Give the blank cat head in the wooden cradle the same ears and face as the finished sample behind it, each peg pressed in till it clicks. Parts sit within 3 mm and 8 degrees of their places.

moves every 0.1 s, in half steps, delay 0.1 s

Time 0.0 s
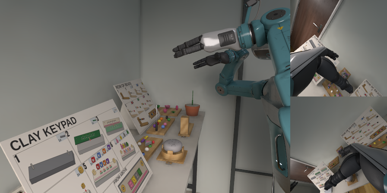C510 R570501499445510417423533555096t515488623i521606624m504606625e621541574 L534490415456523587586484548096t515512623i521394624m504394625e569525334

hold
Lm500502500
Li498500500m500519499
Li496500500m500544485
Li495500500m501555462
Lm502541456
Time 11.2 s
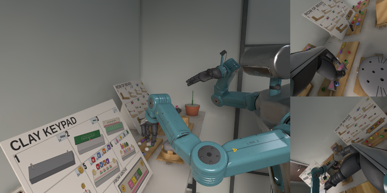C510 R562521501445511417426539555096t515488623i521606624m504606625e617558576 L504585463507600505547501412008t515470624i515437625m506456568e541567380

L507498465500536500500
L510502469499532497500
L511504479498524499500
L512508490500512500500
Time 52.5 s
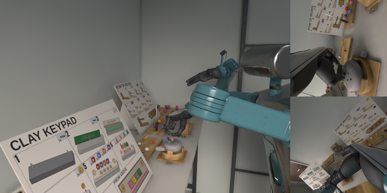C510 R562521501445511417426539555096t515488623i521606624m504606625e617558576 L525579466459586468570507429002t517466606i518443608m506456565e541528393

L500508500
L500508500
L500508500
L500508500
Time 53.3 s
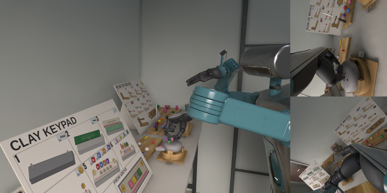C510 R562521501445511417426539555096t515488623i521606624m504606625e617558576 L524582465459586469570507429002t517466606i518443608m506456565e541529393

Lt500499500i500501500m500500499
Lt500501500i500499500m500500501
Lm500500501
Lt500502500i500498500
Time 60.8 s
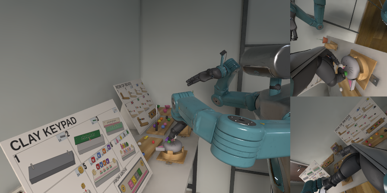C510 R562521501445511417426539555096t515488623i521606624m504606625e617558576 L527578459458586531446503416004t518467606i518440608m506456565e548541355

L500504500
L500506500
L500508500
L500508500
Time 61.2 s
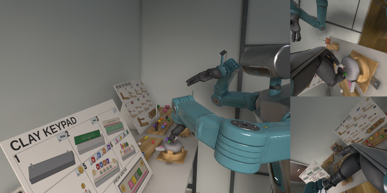C510 R562521501445511417426539555096t515488623i521606624m504606625e617558576 L527579459459585533446507416004t518467606i518440608m506456565e548542355

L500508500
L500508500
L500508500
hold
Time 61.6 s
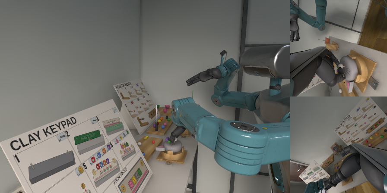C510 R562521501445511417426539555096t515488623i521606624m504606625e617558576 L527580459459585533446507416004t518467606i518440608m506456565e548543355

hold
Lt499498499m500499500
hold
hold
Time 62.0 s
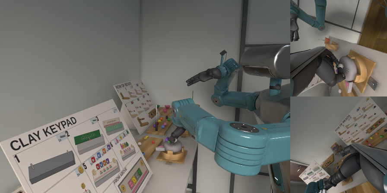C510 R562521501445511417426539555096t515488623i521606624m504606625e617558576 L527581459459585533446507416004t518467606i518440608m506456565e548543355

Lt500499499i501502499
Lt501500500i500501500m500501500
Lt501501500i500499500
Lt500502500i499498500
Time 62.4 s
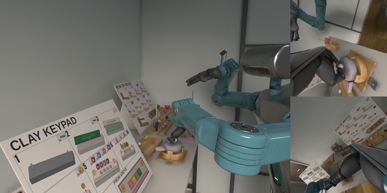C510 R562521501445511417426539555096t515488623i521606624m504606625e617558576 L527581459459585533446507416004t518467606i518440608m506456565e548543355

Lt500503500i500497500
Li500496500m500500503
Li500497500m500500506
Lt499501500m500500506
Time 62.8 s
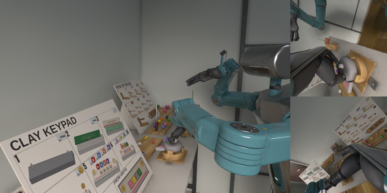C510 R562521501445511417426539555096t515488623i521606624m504606625e617558576 L527581459459585533446507416008t518470606i518437608m506456565e548543355

Lm500500506
L500498500
L500490500
L500480500m500500501
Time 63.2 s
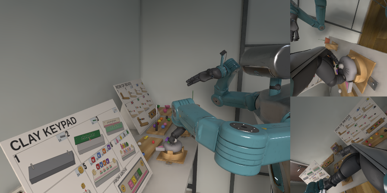C510 R562521501445511417426539555096t515488623i521606624m504606625e617558576 L527580459459585533446507416010t517471606i518435608m506457573e548543355

L496476503500498500500
L486478509500496500500
L470484518500490500500
L456494527497484501500
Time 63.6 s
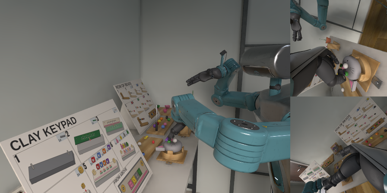C510 R562521501445511417426539555096t515488623i521606624m504606625e617558576 L525576460458585532448507415010t517471606i518435608m506457574e547541357

L440500536497480501500e482482547
L426502545497474501500e479478561
L417508551496470503500e479482570
L413520553496468503500e478490579
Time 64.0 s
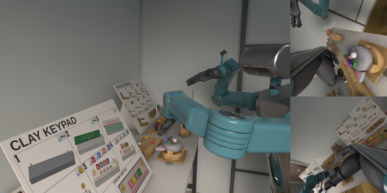C510 R562521501445512417426539555096t515488623i521606624m504606625e617558576 L512576468454586523462505408010t517471606i518435608m506457574e542537369

L419530550496470503500
L430538542496472503500
L444538534496476503500
L456536527499482502500
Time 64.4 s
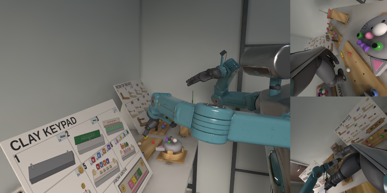C510 R562521501445512417426539555096t515488623i521606624m504606625e617558576 L495582477450586510482501402010t517471606i518435608m506457574e539538384

L470532518499488502500
L486528509
L496520503
L500510500
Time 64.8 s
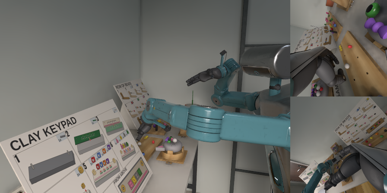C510 R562521501445512417426539555096t515488623i521606624m504606625e617558576 L490588480449586506489500401010t517471606i518435608m506457574e539541388

L500504500
hold
hold
hold
L500508500
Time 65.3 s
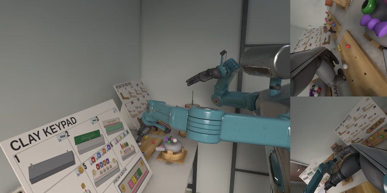C510 R562521501445511417426539555096t515488623i521606624m504606625e617558576 L490590480448585506489500401010t517471606i518435608m506457574e539541388

L502514501
L502518501
L502516501e500496504
L502514501500498500500e500496504
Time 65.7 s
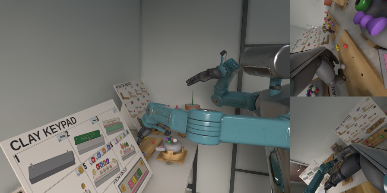C510 R562521501445512417426539555096t515488623i521606624m504606625e617558576 L490593480448585506489500401010t517471606i518435608m506457574e538543388

L500510500
L500510500
hold
hold
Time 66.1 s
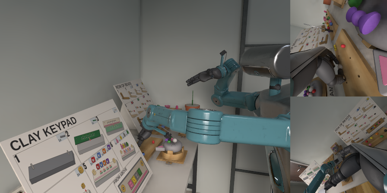C510 R562521501445511417426539555096t515488623i521606624m504606625e617558576 L490595480448585505490500400010t517471606i518435608m506457574e538543389

hold
Lt500495500i500505500
hold
Li500505500
Lt501503500i501505500
